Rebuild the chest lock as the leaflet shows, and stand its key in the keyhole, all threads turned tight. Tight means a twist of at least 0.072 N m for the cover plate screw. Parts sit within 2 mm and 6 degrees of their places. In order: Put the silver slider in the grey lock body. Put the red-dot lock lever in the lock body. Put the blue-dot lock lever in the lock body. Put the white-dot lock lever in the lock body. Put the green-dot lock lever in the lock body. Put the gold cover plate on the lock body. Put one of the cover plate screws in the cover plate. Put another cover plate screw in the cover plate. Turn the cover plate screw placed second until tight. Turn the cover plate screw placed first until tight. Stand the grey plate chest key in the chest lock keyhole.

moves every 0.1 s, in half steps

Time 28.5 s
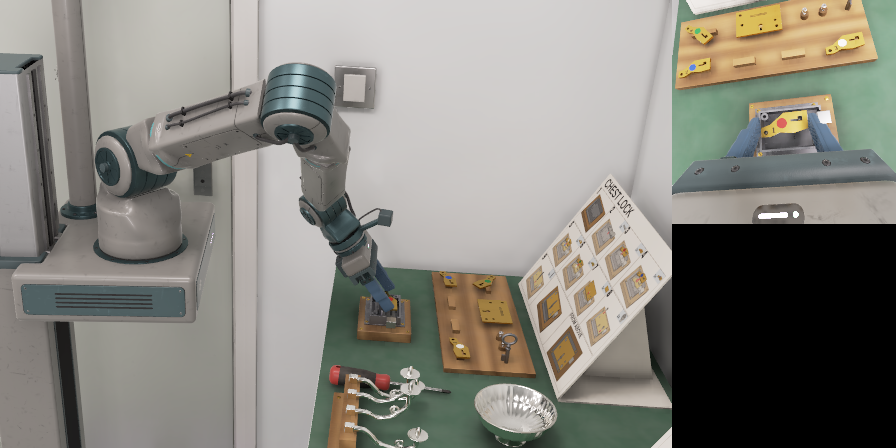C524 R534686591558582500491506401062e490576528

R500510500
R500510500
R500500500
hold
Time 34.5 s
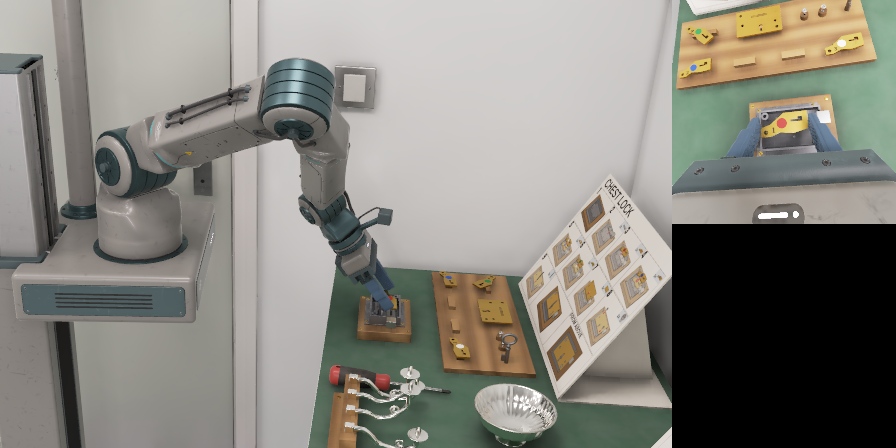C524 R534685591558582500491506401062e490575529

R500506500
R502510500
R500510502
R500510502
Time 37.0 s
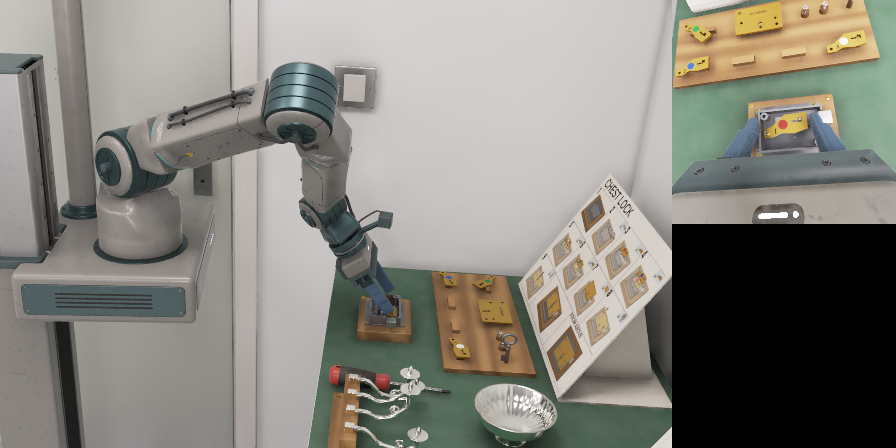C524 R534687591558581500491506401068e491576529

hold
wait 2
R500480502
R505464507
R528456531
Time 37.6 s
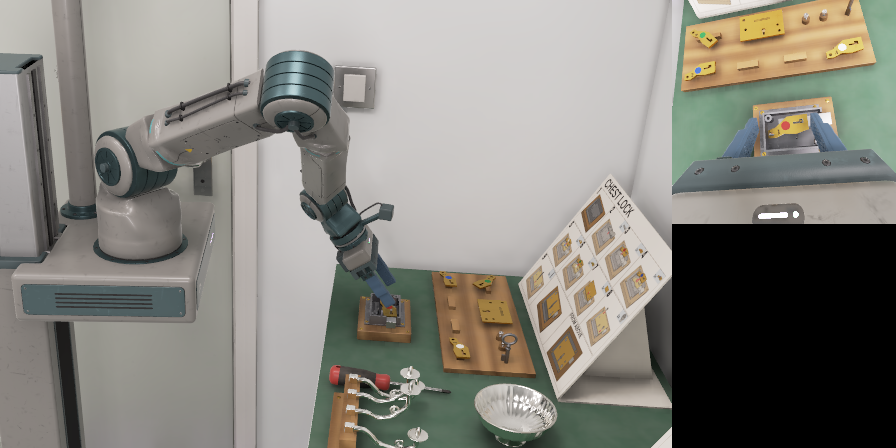C524 R534683591558582500491506401068e489572530

R553468558498500502503
R571482580496498501500e540496574
R576492586496498501500e545514575
R576498586496500501500e547526575
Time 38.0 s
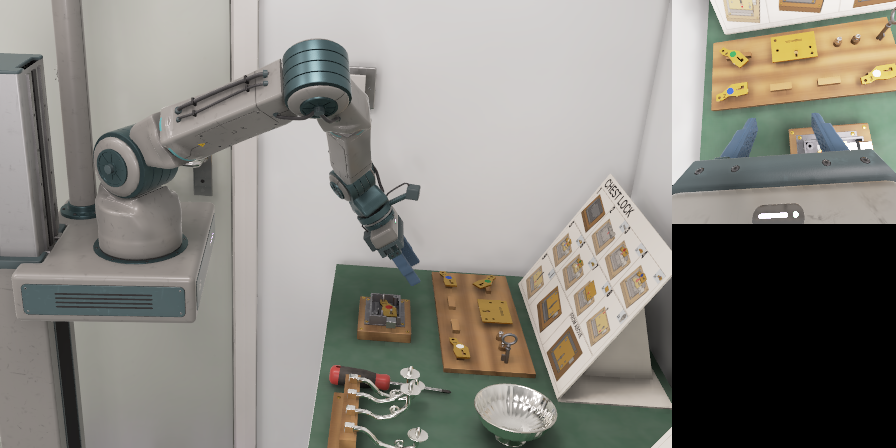C524 R549679608557582499492504400071e496571544

R576500586496500501503
R576502586496498499500
R573506581496498499500
R559518568e532544560
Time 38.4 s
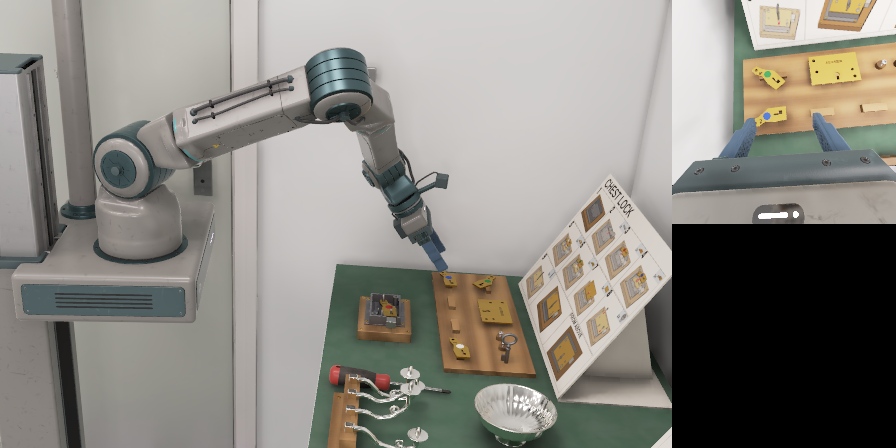C524 R562679623557582497493501400074e504576560

R545530550498500500500e527546545
R527534528e521542527
R510528510
R500516502
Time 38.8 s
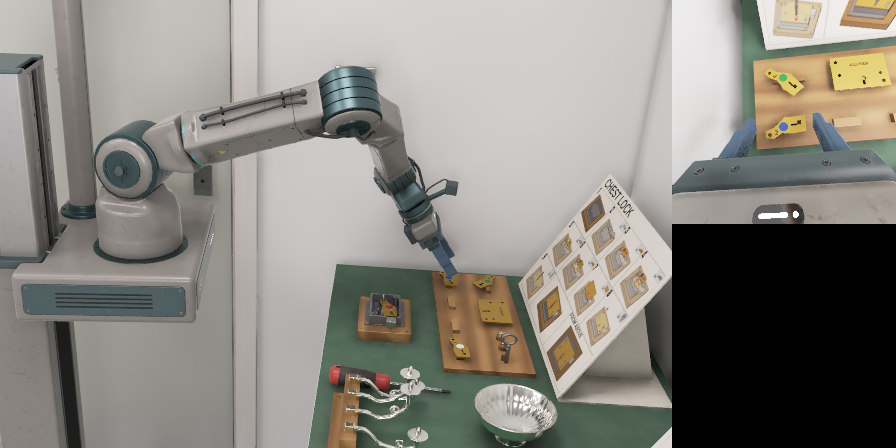C524 R568686630557582496493500400074e509584567

R500504500
hold
hold
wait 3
R498516500500498500500
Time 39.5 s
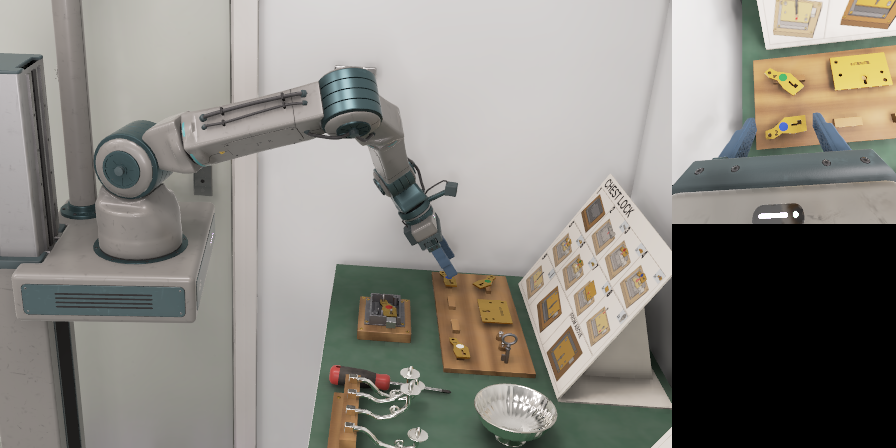C524 R568686630557582496493500400074e509585567

R496530499
R496534499498498500500
R498522500
R498512500
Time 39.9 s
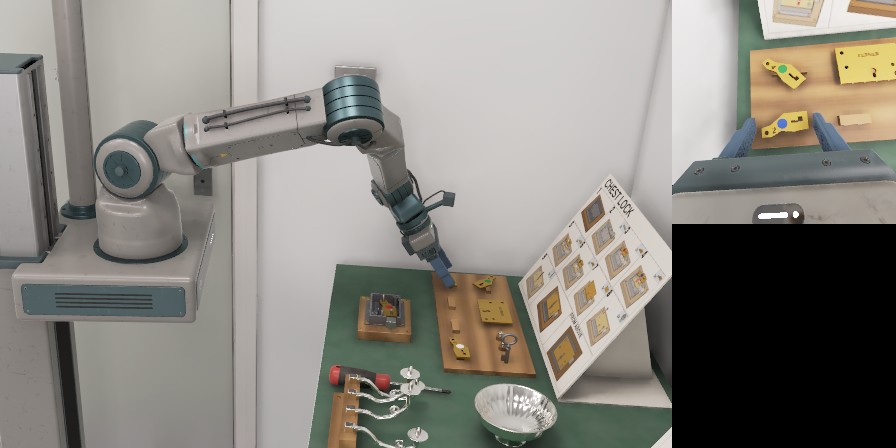C524 R568692630557582496494499400074e510588568

hold
hold
R500500500500500500460
R500500500500500500460
R500500498500500500460
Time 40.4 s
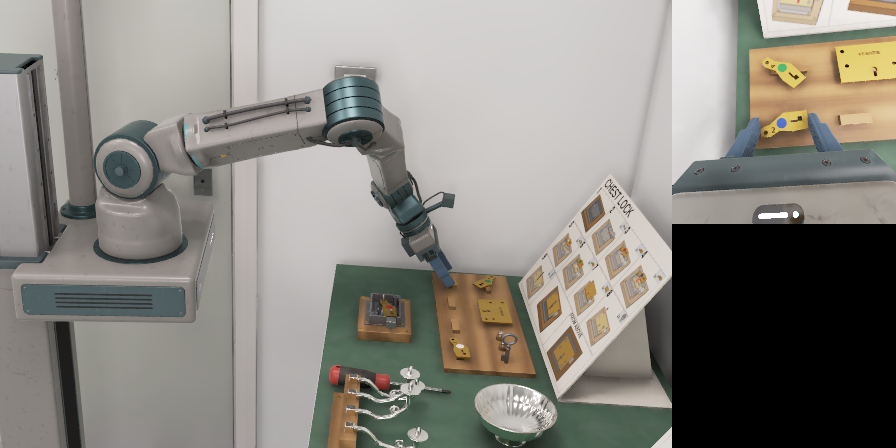C524 R568692630557582496494499400063e510589568

R500500500500500500490
R500500500500500500490
R500500500500500500490
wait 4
R500484500
R498466498e492480488
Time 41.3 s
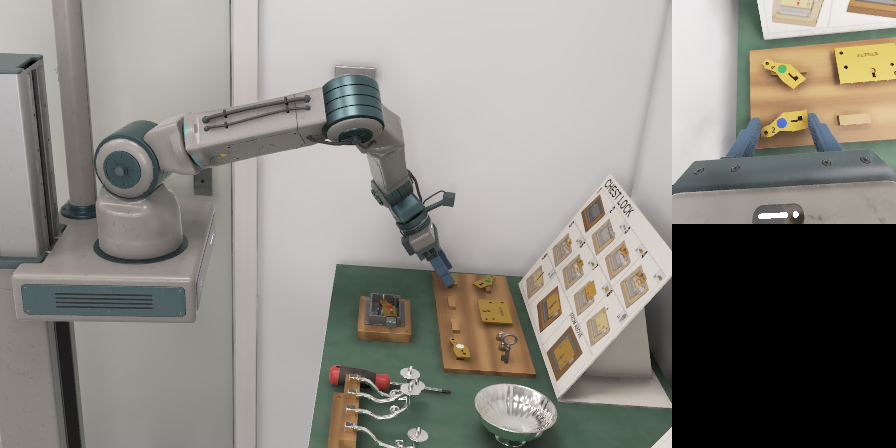C524 R568690630557582496494499400062e510588568

R487444485502500498500
R472438468
R454450447504500501500
R441472432504502501500e466454438
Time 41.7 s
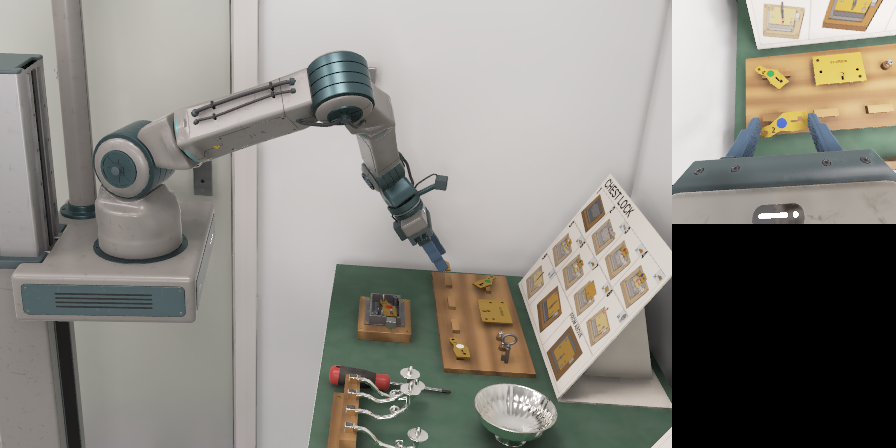C524 R563680624558582497494501400062e505578561

R435490423e466466429
R433498420502502500500e465474431
R433500422504502501500e462476431
R433500422e458476428
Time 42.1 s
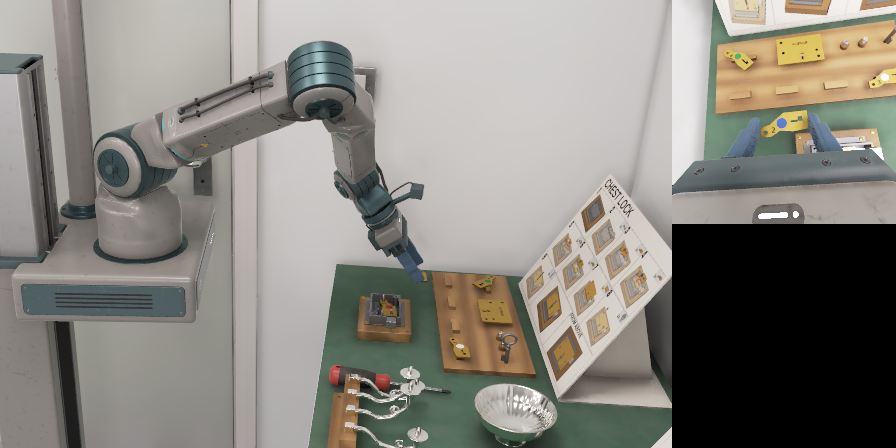C524 R547679606558582499493504400062e498572546

R435502423504500501500
R438506427
R449514440502502500500
R462520457
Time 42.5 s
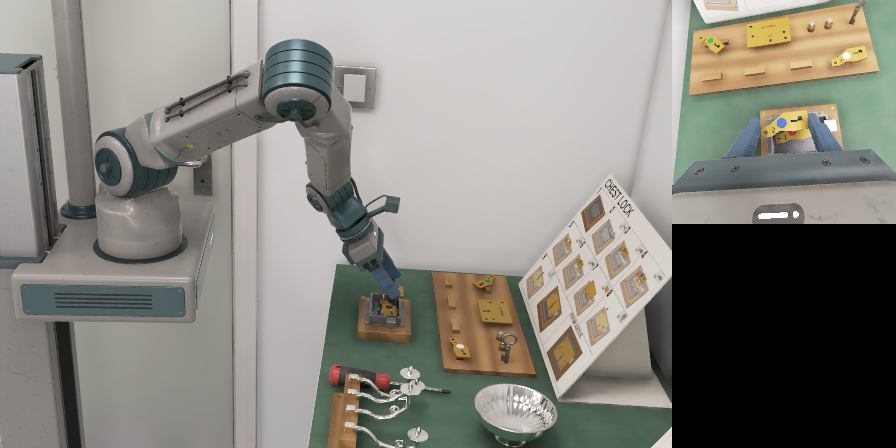C524 R536681593558582500492506400062e489569534

R478524477
R492522490500500500500
R498516498
hold
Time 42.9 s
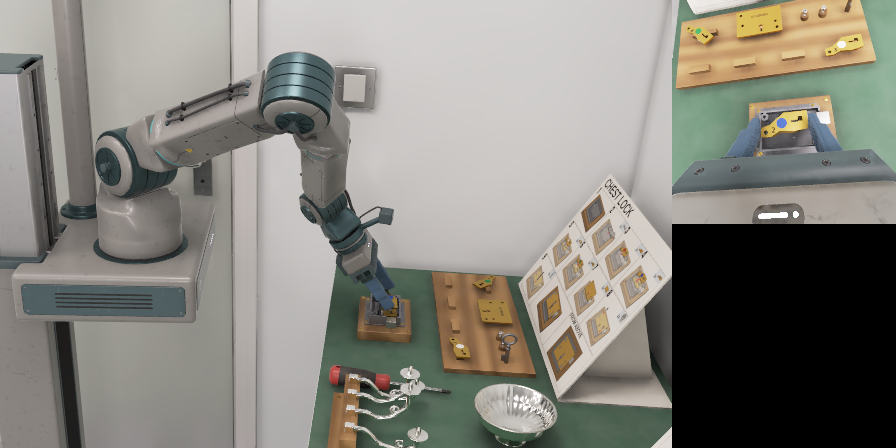C524 R534685590557582500492506400062e490573530

hold
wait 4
R500502502
R500506502
R500510502
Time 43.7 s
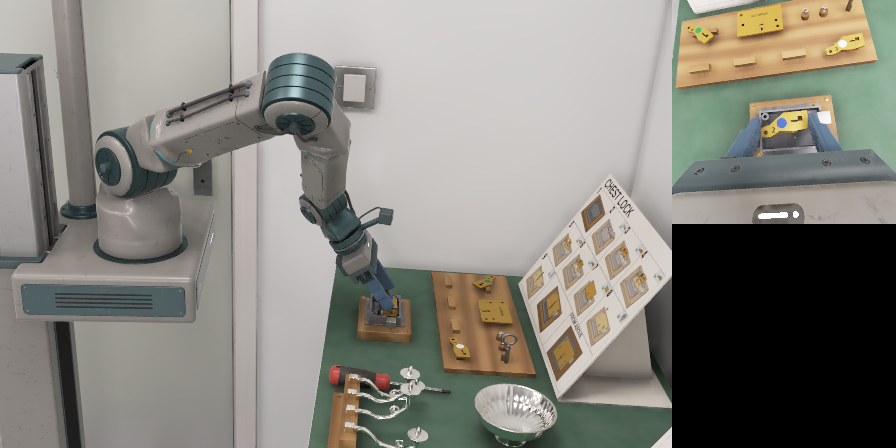C524 R534685591558582500492506400062e490574531

R500510500
R498510498
R500512500
R498510500
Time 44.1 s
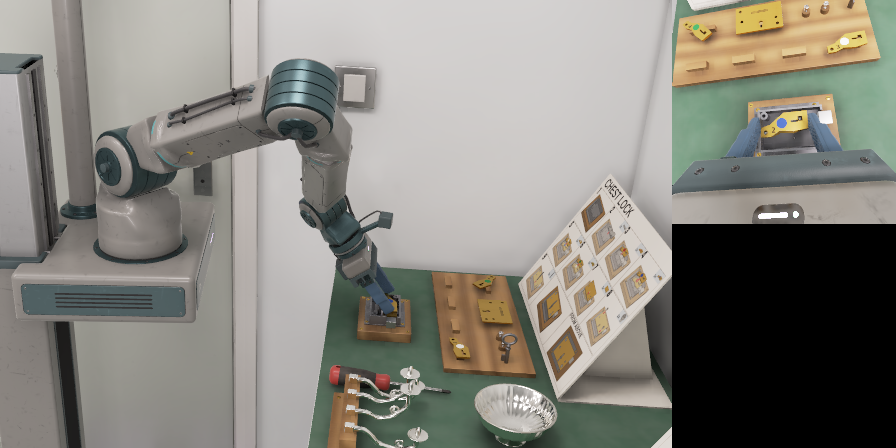C524 R534687591558581500493505400062e491575530

R500498500
hold
hold
hold
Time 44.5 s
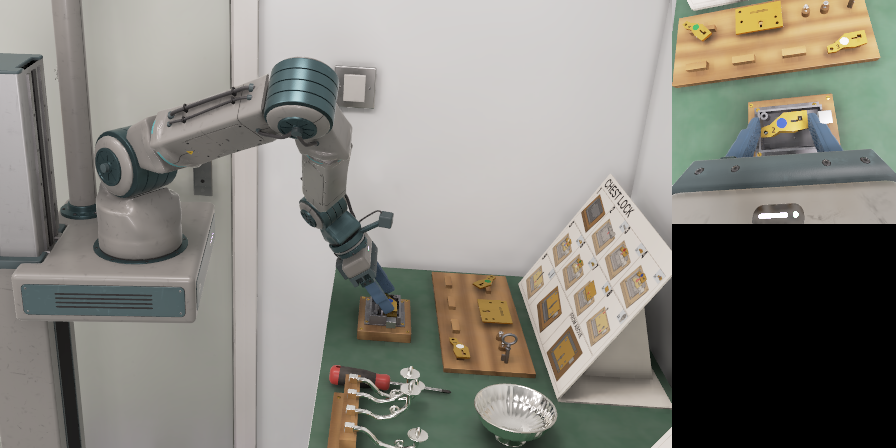C524 R534687591557582500492506400062e491575531

R500500500
hold
R500500500500500500510
R498500500500500500506
hold
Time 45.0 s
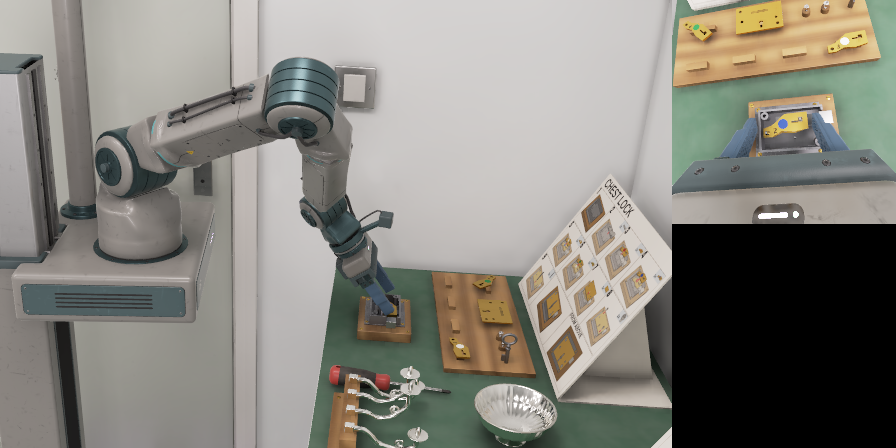C524 R534687591558582500492506400068e491575531

hold
hold
hold
R500486498
R503470495
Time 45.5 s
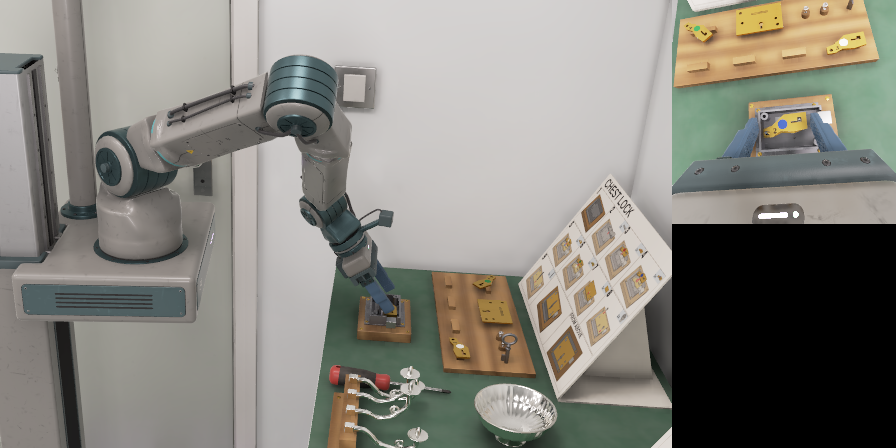C524 R534685591558582500492506400068e490574531

R521460478
R541462460498500500503
R561476441
R569490433496498499500e477486485
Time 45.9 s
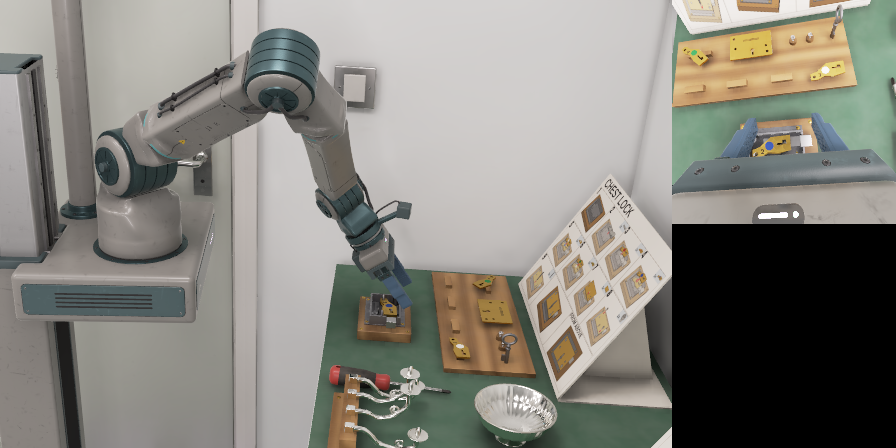C524 R541679584558582499492505400071e484565530

R573498427496498501500e485496485
R573500427496498501503
R570502431496498499500
R565510436496500499500
